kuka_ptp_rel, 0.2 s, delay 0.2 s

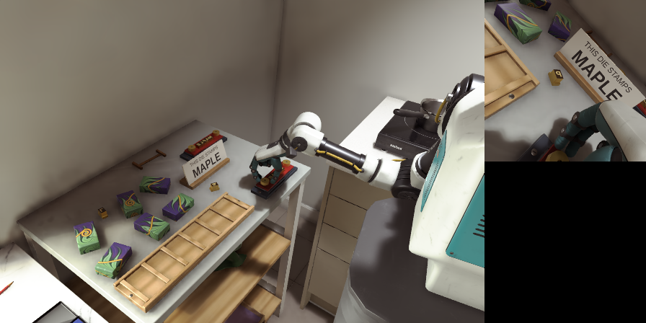R joints 3 27 102 28 -69 -1, 461 -353 911, -3 0 -100, 99 11 -3, 29, tips 15 24 124, 23 69 125, 6 69 125, -10 41 65, -21 39 60. Torso joints 462. Base. Camera 144 562 1654, 33 -75 -58, -90 -43 4

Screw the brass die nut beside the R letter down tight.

PTP_REL {A1 7.37, A2 -0.12, A3 -8.93, A4 9.66, A5 -10.75, A6 -23.56}
GRIP(29.3)
